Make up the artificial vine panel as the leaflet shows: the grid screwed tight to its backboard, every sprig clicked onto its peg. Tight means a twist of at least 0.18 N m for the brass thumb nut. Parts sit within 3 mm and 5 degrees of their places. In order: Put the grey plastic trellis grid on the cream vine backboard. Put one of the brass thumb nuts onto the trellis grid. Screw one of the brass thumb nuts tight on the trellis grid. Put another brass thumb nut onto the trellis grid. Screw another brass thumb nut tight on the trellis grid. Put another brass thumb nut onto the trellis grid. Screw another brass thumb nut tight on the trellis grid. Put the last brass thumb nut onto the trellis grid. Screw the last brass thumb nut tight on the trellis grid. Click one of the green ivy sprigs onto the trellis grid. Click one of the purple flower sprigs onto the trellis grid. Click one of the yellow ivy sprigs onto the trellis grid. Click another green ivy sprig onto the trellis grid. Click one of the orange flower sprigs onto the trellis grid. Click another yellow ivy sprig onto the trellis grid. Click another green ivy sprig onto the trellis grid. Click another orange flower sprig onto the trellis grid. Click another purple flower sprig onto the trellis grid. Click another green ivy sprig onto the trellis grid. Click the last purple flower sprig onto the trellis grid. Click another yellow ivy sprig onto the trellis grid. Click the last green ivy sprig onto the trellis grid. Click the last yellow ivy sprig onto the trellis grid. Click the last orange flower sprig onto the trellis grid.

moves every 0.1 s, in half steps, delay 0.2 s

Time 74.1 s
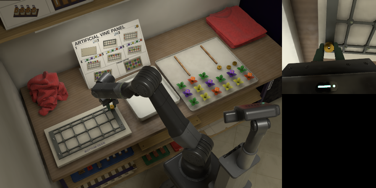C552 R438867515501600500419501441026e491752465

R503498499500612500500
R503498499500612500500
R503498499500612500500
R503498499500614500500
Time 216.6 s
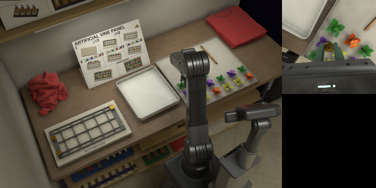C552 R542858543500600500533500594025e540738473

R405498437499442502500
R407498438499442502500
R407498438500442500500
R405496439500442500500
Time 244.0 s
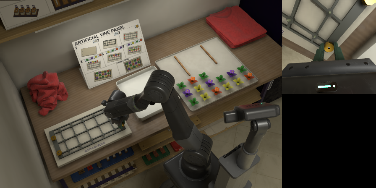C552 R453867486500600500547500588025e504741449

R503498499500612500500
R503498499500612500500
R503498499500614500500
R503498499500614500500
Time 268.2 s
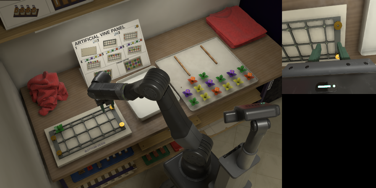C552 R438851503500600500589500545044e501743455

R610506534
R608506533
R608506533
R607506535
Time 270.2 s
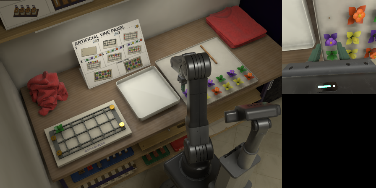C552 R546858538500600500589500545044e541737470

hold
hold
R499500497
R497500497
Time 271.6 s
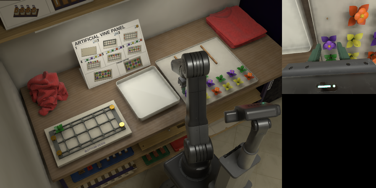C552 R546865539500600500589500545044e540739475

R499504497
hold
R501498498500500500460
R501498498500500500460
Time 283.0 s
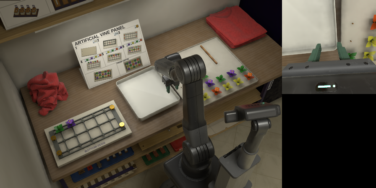C552 R527855535500600500589500545044e535736466

R601506535
R595506532
R585504530
R563504520
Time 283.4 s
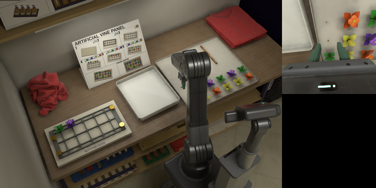C552 R549857543500600500589500545044e542738473

R541502512
R517500506
R504498502
R499498497
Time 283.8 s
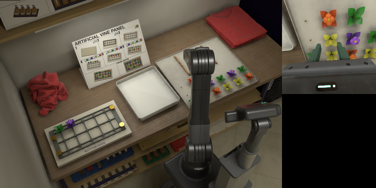C552 R563858548500600500589500545044e547740478

hold
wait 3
R495500496
hold
hold
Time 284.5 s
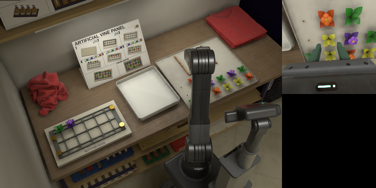C552 R564858548500600500589500545044e548740479

hold
R501510498
R501524498
R501534498
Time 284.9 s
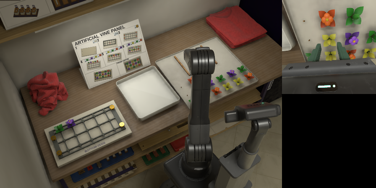C552 R563859548500600500589500545044e547740478

R502534496
R502528496
R499520497
R499510497
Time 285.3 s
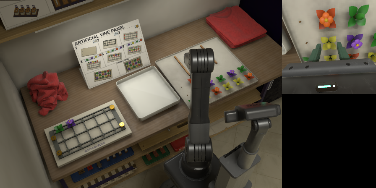C552 R564866548500600500589500545044e547742483

hold
hold
R499498497502500501460
R498500499502500501460
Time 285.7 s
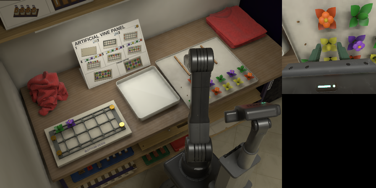C552 R563868547500600500589500545044e547743484

R500498500500500500460
hold
R499498497500500500475
hold
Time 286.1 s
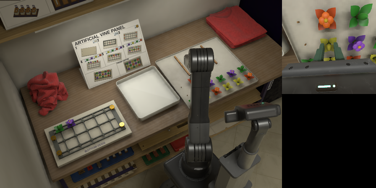C552 R564868548500600500589500545015e548743484

hold
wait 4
R499480497
R495460496
R478446490
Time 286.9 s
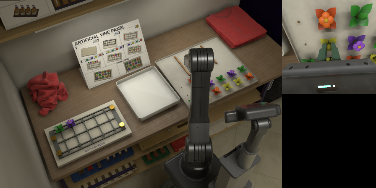C552 R563868548500600500589500545012e548743484

R455446484
R426462475
R405482468
R393494465
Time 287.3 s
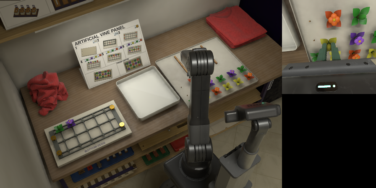C552 R557857546500600501589500545012e546739476

R392496462
R392496462
R393496465
R393496465
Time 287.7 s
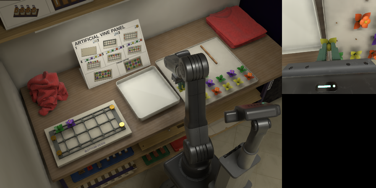C552 R534856538501600500589499545012e538737469

R393496465
R393496465
R393496465
R393498465
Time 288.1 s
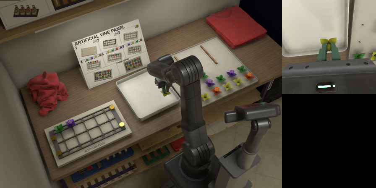C552 R511855531501600501589499545012e531736463

R391498464
R391496464
R393496465
R394496467
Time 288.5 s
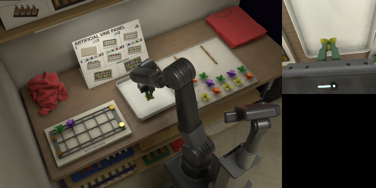C552 R488854523501600501589499545012e523737461

R392496467
R393496465
R393496465
R395496466
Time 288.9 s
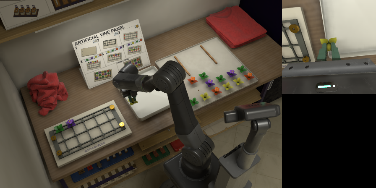C552 R465854516501600501589499545012e514739459

R395496466
R395496466
R395496466
R395496466
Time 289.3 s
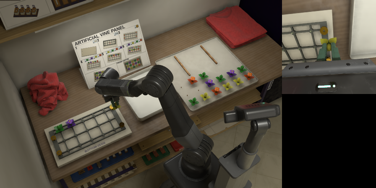C552 R442853509501600501589499545012e502743458

R396496464
R396494464
R397494466501498503500
R407498469
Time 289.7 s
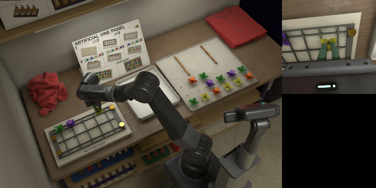C552 R422852502501600500589499545012e489750456

R420504473
R450514484
R481520494
R498514499
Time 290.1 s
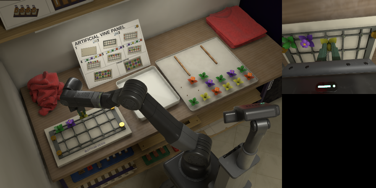C552 R400853495500600501589499546012e477759454

R503504499
hold
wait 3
R506498501
hold
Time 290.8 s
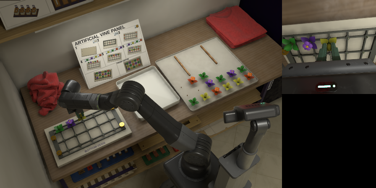C552 R398856495500600501589500546012e475762454

R504496502
hold
hold
R503508499
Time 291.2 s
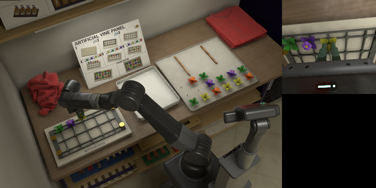C552 R399855495500600501589500546012e475761454

R500518500
R500522500
R502520501
R504516500
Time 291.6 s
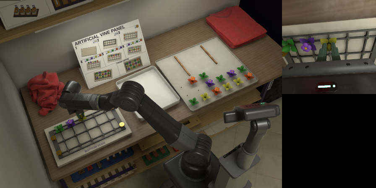C552 R398858495500600501589500546012e474762455

R503514499
R503508499
hold
R503502499
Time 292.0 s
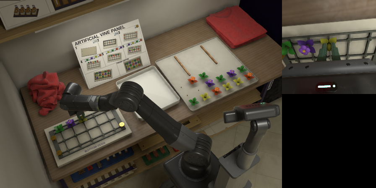C552 R398861495500600501589500546012e473763455

R503498499
hold
R503496499
hold
hold
R503500499
R503502499500500500532
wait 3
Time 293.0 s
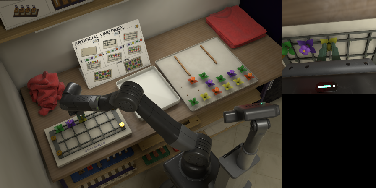C552 R398861495500600501589500546012e473763455

R503500499
hold
hold
hold
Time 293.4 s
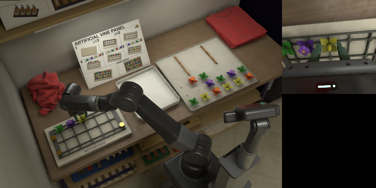C552 R398862495500600501589500546044e473764455

R503478499
R506458501
R516440503
R534436507
R564452509
R592476515
